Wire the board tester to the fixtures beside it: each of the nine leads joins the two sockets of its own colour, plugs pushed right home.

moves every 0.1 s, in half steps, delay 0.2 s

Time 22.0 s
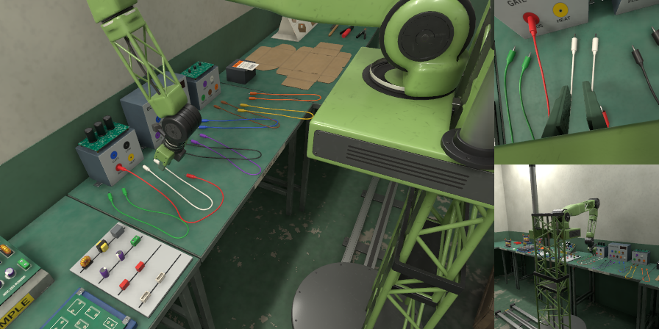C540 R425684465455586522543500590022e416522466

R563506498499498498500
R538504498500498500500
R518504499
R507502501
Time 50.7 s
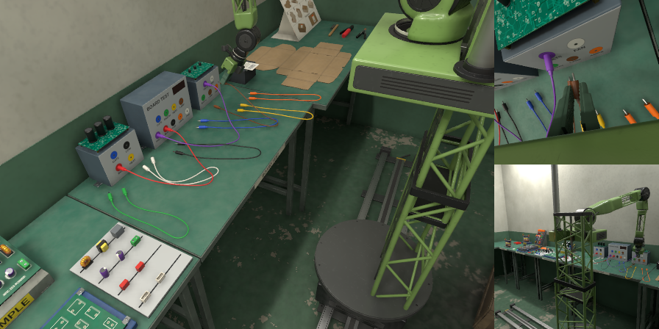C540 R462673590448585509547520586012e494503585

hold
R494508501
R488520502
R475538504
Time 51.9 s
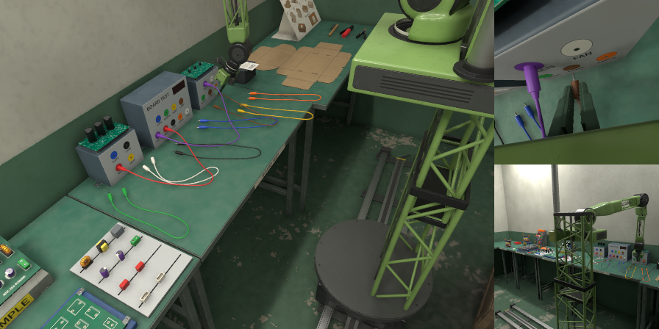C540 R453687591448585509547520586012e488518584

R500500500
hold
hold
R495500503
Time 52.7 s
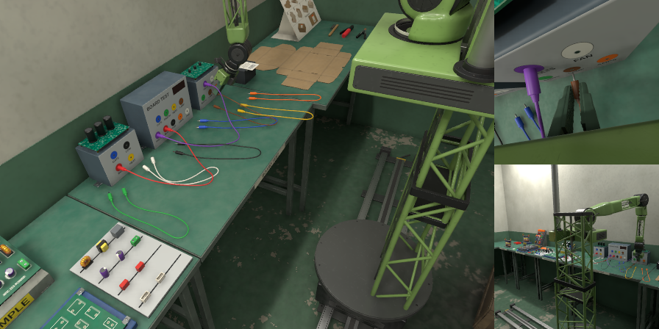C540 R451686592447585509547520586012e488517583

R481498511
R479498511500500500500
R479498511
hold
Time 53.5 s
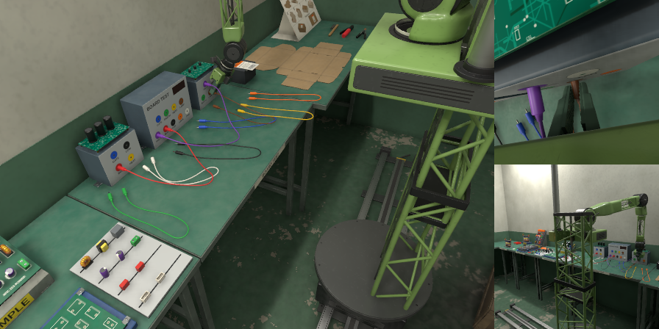C540 R448687594449586508547520586012e487517583

R502500499501500502500
hold
R500500500
R506490499
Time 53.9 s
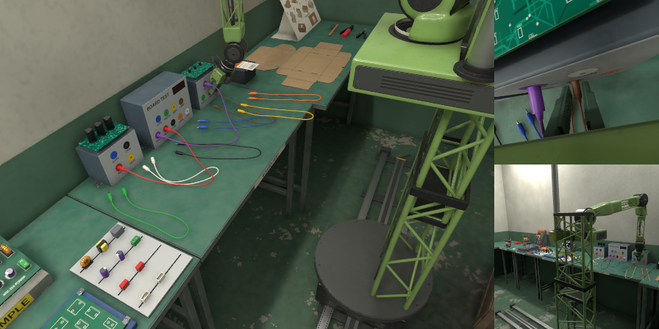C540 R448686594448585508547520586019e487518583

R514476497
R528456496
R538438495
R543430495
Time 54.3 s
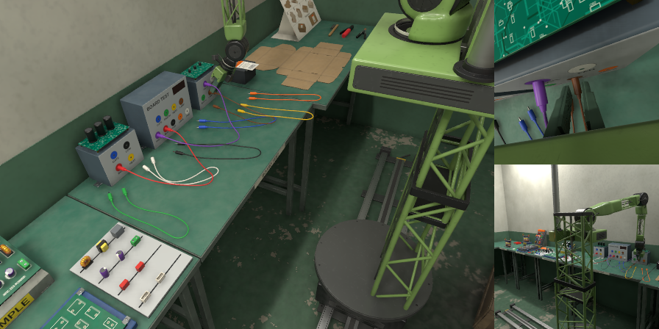C540 R451681593448585509547520586019e489513583

R542432493
R531450494
R519468497
R508488498
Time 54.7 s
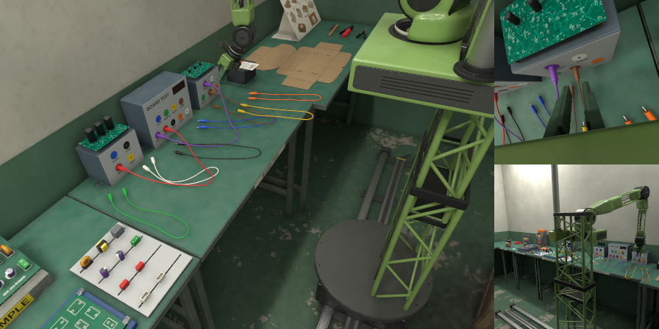C540 R460667592448585509547520586019e495499584

hold
hold
hold
hold
hold
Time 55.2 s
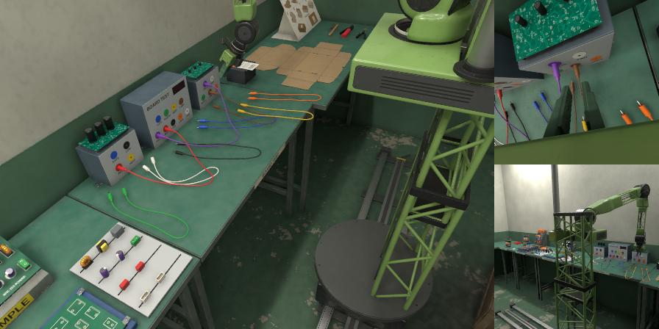C540 R461666592448585509547520586019e496497584

R501500502
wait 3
B500503500
B500512500
B500525500
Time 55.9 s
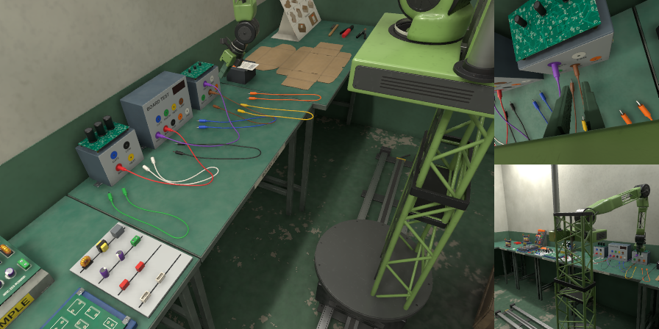C540 R461666591448585508547521586019e496497584

B500538500
B500548501
B500555501
B500558500
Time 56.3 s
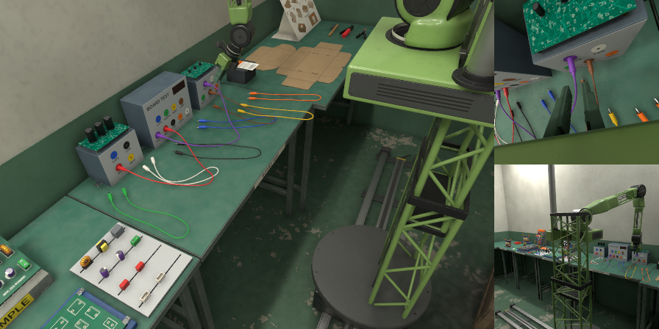C540 R452666576448585508547521586019e489497571

B500558500
B500554500
B500548500
B500539500
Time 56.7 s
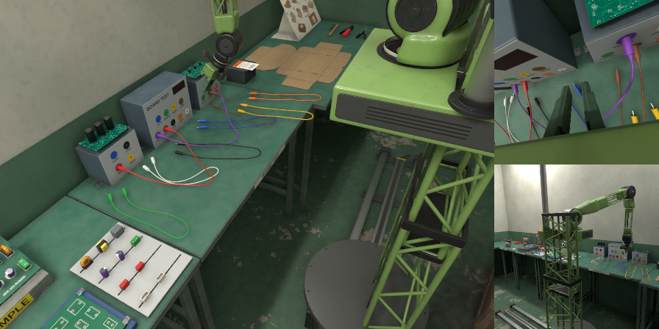C540 R442666556448585509547520586019e477497549

B500528500
B500515500
hold
hold
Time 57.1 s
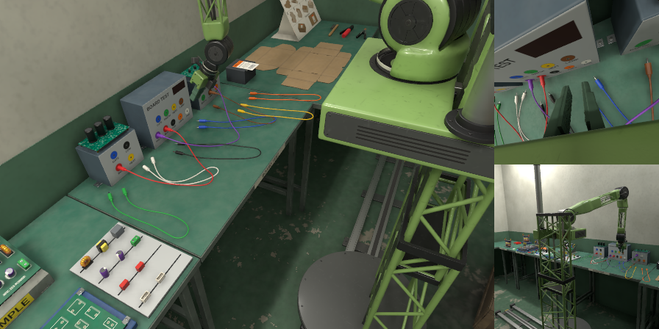C540 R435666545448585509547520586019e471497537

hold
hold
hold
hold
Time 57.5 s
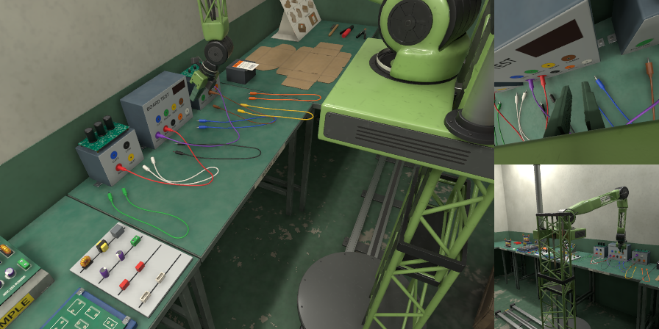C540 R436666545448585508547520586019e471497538

R498508488502496499503
R495516473505492497500
R488532449510486497500
R486544428513480495500
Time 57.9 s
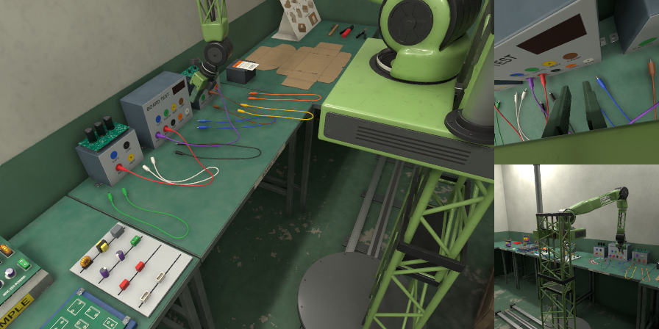C540 R435668542448585509544518588022e469498536

R485554415517476493500
R484554413517476493500
R486548424515478494500
R488538440511482496500
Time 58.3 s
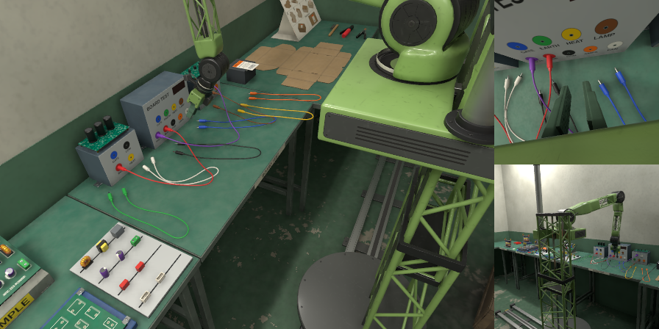C540 R432678526450586510530506595022e455509526

R493524463508490498500
R497512481504496498500
hold
R499500498
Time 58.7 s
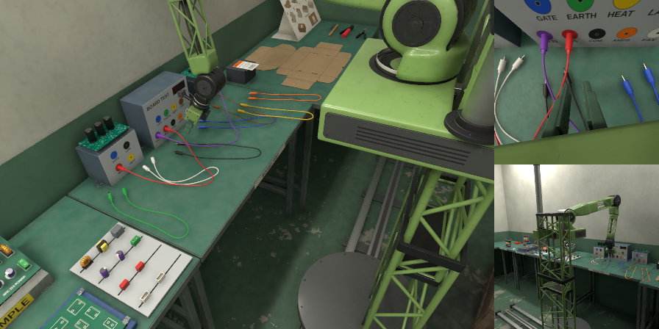C540 R430684517451587511522500598022e448515520

hold
hold
R512504500500492500500
R522510502500484500500
R514522504498486501500
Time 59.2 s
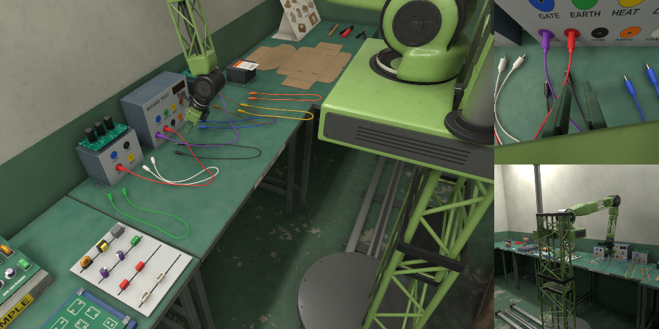C540 R431684516451587510519500598022e448515520

R496534502500490500500
R478542498
R465542494
R455532484
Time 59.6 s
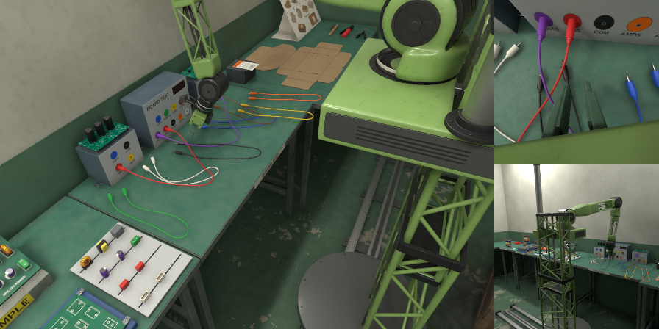C540 R430691517451587506511500599022e449522523

R451522477500500500495
R465514482
R482514496
hold
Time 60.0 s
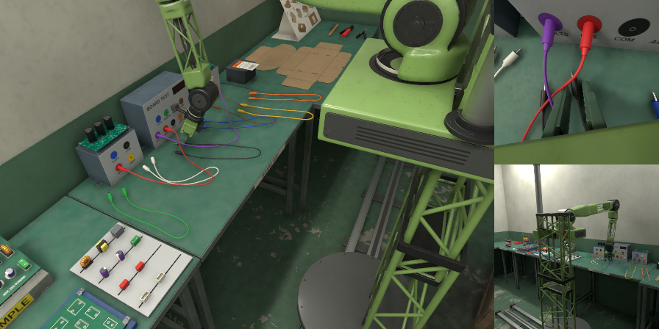C540 R421697513451587506511500599017e443527516

hold
R500500500500500500483
hold
hold
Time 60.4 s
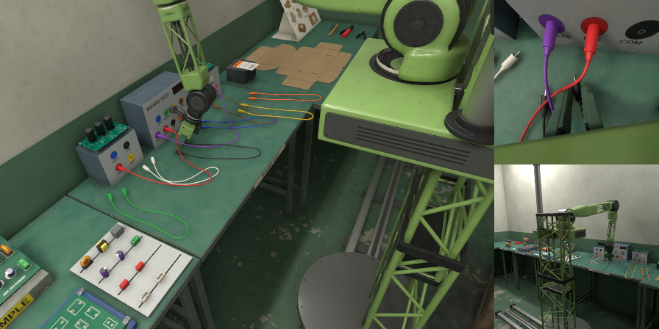C540 R421697513451587506511500599013e443528516

hold
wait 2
R510494506
R523486513
R539472522
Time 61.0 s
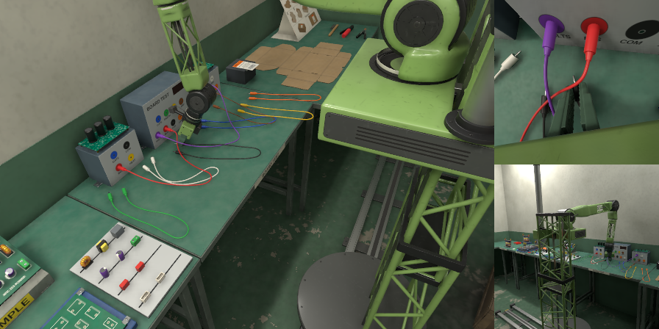C540 R421697514451587506511500599011e443527517

R547464527500502500500
R528462530498510501500
R502468529500520500500
R480480534500530500500
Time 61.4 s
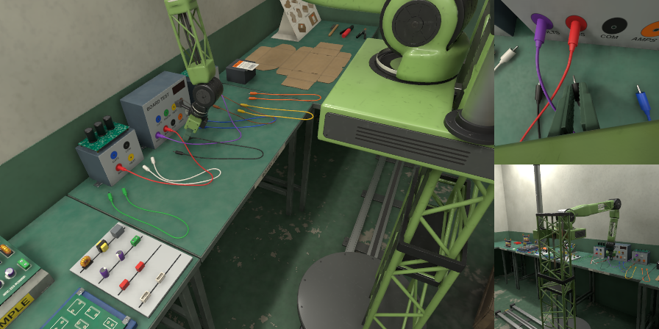C540 R429691518451587507513500599011e450521523

R467488540500534500500
R467494543500534500500
R469496540502532499500
R479496528502522499500
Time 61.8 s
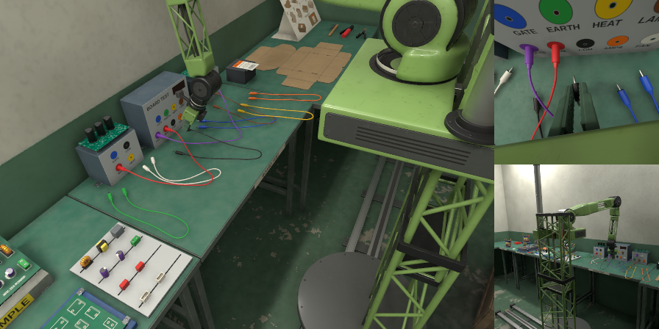C540 R424687527454587518537501593011e448517520

R490498515500512500500
R497500506501506502500
hold
hold
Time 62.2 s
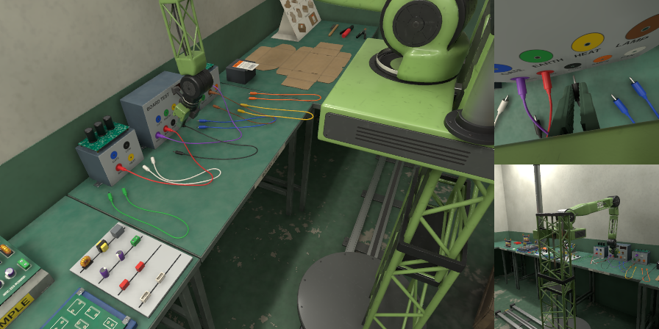C540 R421687531456587524548500588011e446516518

hold
hold
hold
R495500503
R489500508499500498500
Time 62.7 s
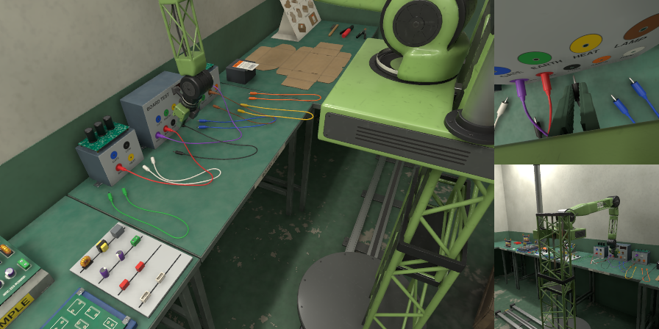C540 R421687531456586524548500588011e446516518

R487500509
R486500508
R484500509
R482500510
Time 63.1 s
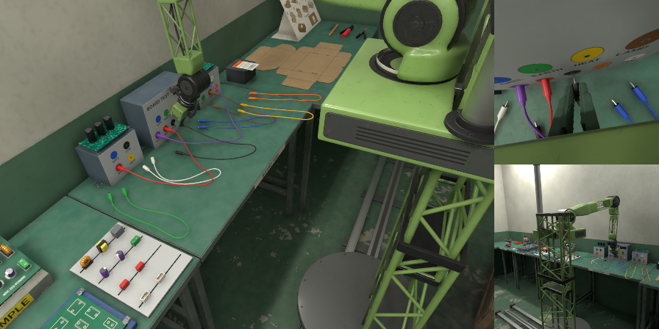C540 R418687533456587524548500588011e446516518

R482500510
R482500510
R486500508
hold
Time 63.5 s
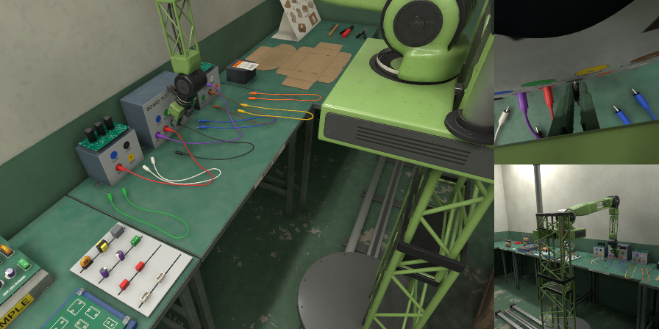C540 R416687534457587523548500588011e446516517

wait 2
R495500503
R498500501502500504510
R498500501501500502508
hold
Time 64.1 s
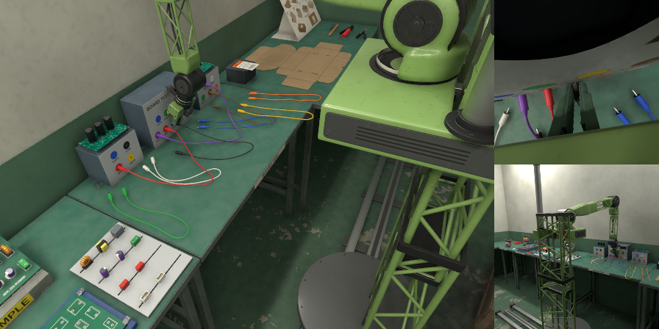C540 R415687534456587524548500588015e446516517

R500500500
R502498499
R507488496
R510480490501502502500
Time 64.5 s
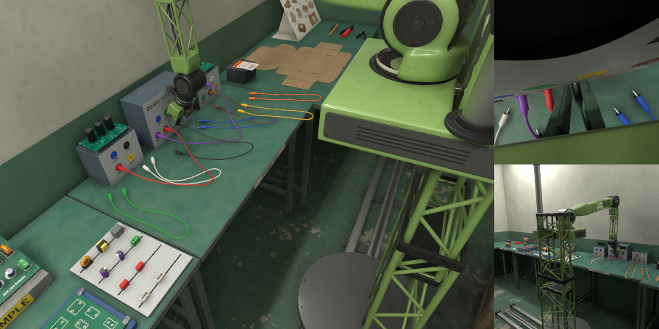C540 R415687534457587524548500588020e446516517

R509474475503506501500
R502476458503514501500
R491484434503522501500
R484496420504530503503
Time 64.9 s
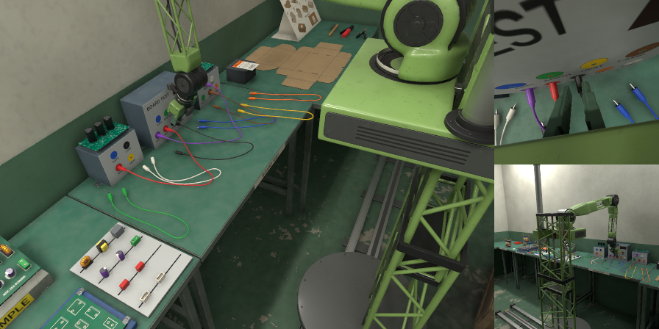C540 R416682529457586527552499585020e444511512

R476502413505534504500
R474506414505534504500
R469508417504534503500
R462512423504534503500
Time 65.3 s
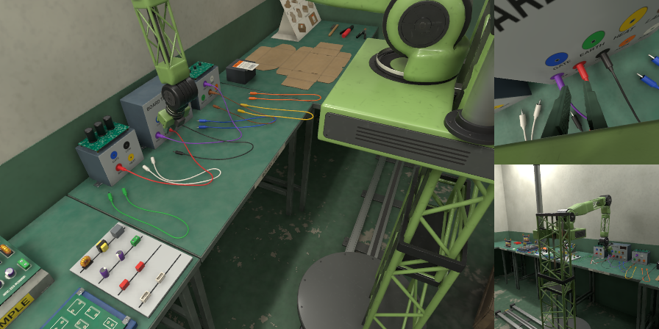C540 R412681511462584539571499571023e430513490

R462512425505534504500
R465512428506532503500
R473510437504528503500
R479510450503522501500
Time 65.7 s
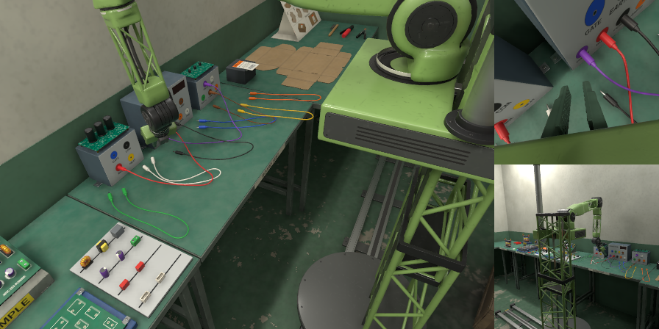C540 R403684493473582551587499548023e419517464

R491506471501514502500
R494502485501508502500
R498500496
hold
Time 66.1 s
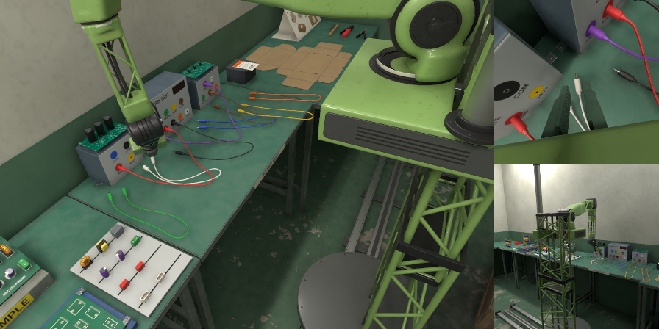C540 R401685487477581554592500540023e416519453

hold
R500500500
R500502500
R497512504
R498526508500502500500
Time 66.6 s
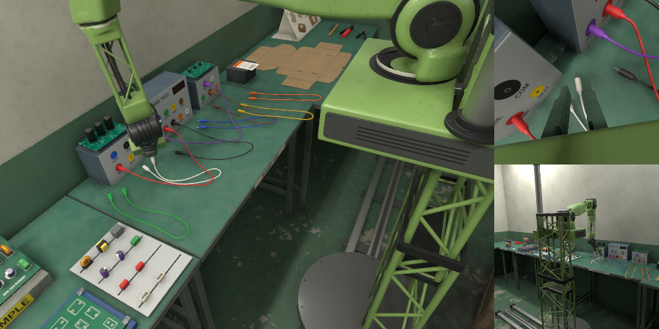C540 R401685487477581554592500540023e416519453

R495544512500504500500
R494554515500504500495
R495544512
R497524506
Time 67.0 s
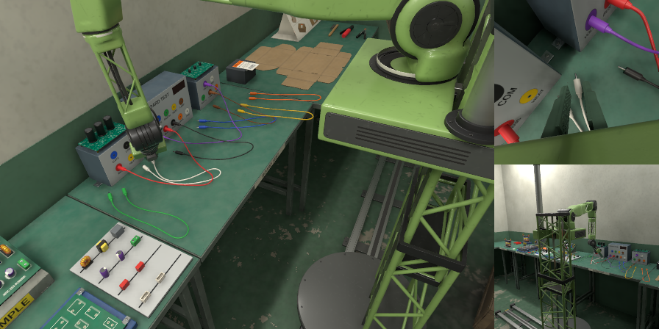C540 R400695490478581555593500537020e415527455

hold
hold
R501500502500500500483
hold
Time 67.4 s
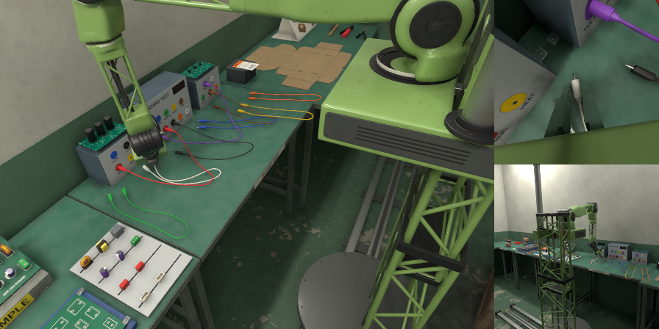C540 R400697490478581555593500537018e415530456

hold
hold
hold
hold
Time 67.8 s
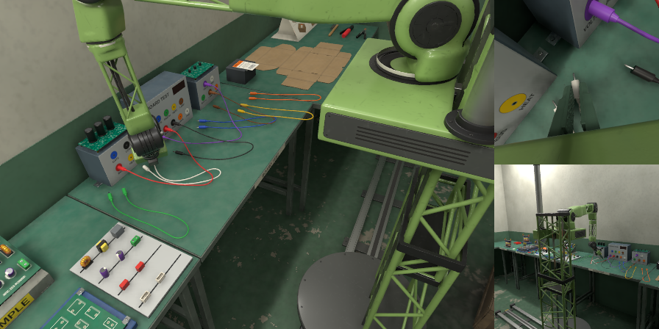C540 R400697491478581555593500537011e415530456

R505488497500498500500
R511476496500496500500
R525460500500492500500
R538452511499488498500
R550454534499482498500
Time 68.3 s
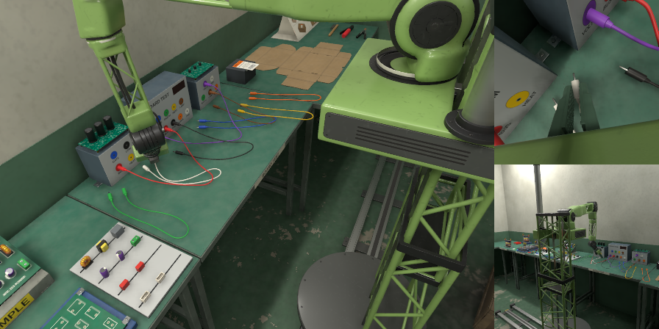C540 R403692490476581554591500541011e416526457

R557460555500478500500
R558468569500476500500
R554472575500474500500
R551484581500474500500
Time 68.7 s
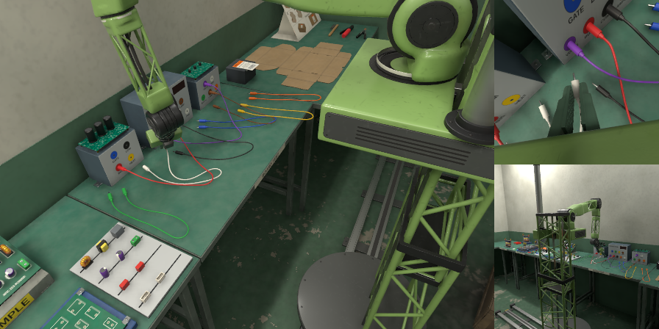C540 R416682503468581549583499556012e422517474

R547496586500474500500
R543500588500474500500
R541500587498476501500
R535504590498476501500
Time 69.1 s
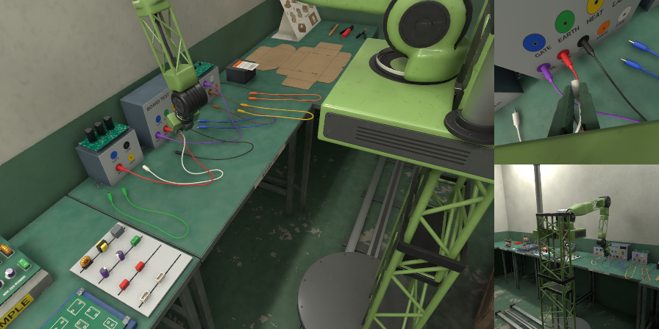C540 R426681521459581542570499571012e435516500

R530508593500474500500
R519514594500476500500
R510518590500478500500
R505518577500480500500
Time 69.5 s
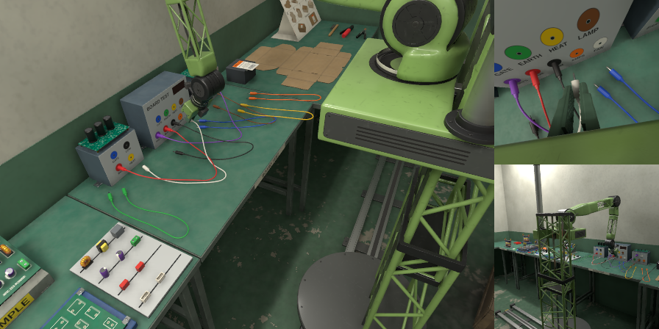C540 R431683541452581533556499583012e452516525

R505514559500486500500
R501508536500492500500
R500504516500496500500
R498500505
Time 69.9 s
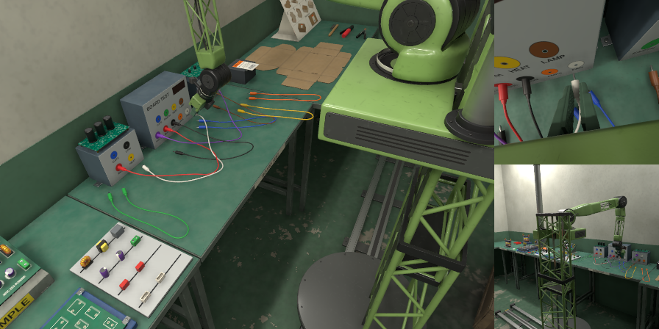C540 R432686552449581528548499588012e461519536

hold
hold
hold
R496500502499498503500
R491502505
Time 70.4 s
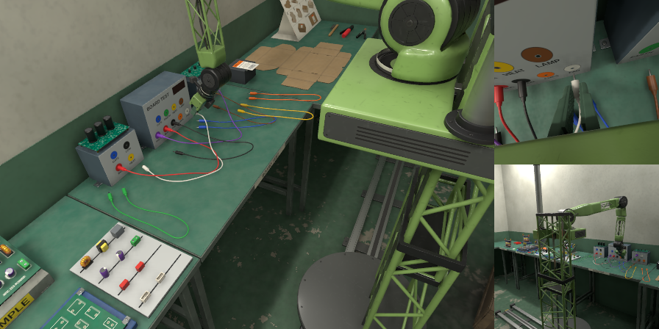C540 R432686553449581528548499588012e462519537

R489502508
R484500509
R482498510
R482500510
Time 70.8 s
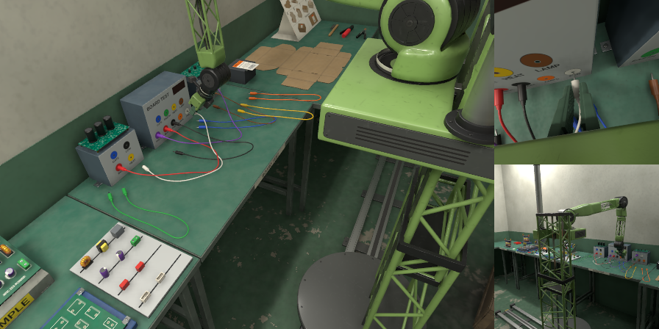C540 R429686554448581528547500588012e462520537

R481500511
R481500511
R482500510
hold
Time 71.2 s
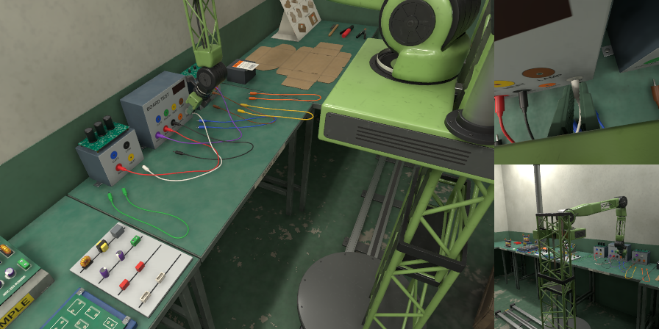C540 R427686555449582527547500588012e461519536

hold
R493500504
R498500501502500504510
R500500500502500504507
R500500500
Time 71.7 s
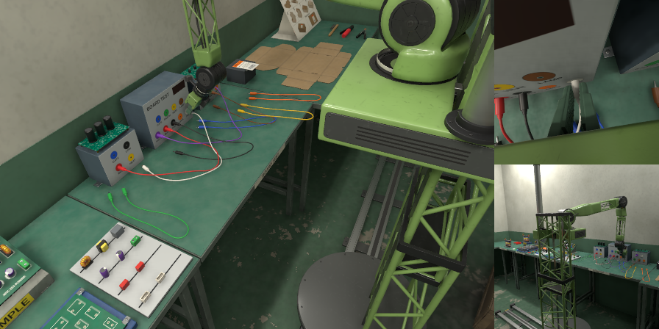C540 R427686555449581527547500588013e461519536

hold
R502498499
R507490496
R510478490
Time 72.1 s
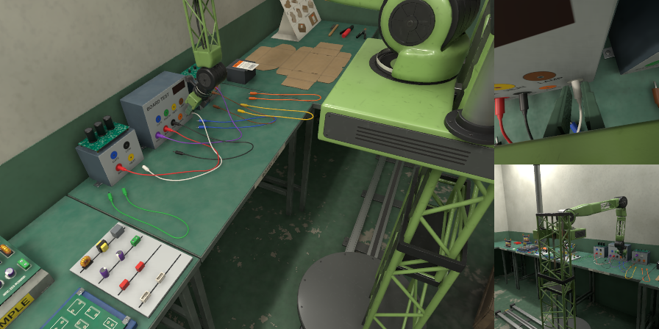C540 R427686555448581528547500588019e461520536

R508472473
R499476453
R480488434
R464498422
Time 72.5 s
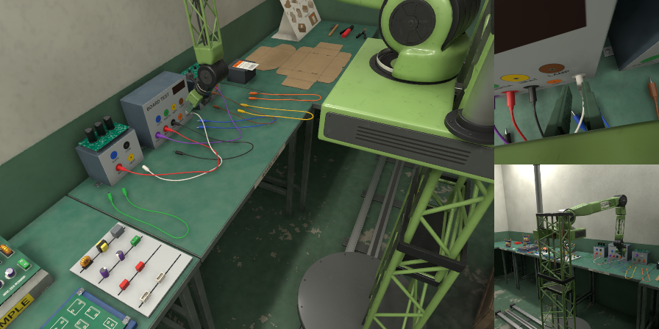C540 R428681548448581528547500588019e460515533

R460502426
R466502441
R479502466
R489502483
